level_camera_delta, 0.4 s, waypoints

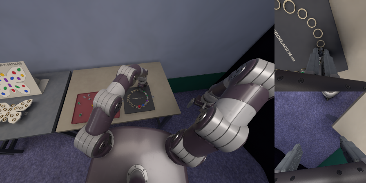R 416 654 284, -1 100 0, -87 0 49, 94. L 40 762 523, -1 100 -1, 40 1 91, 13. Base. Camera 792, 0 83 55, 100 0 0

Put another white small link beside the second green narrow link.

R500500500 L500502500500501500515
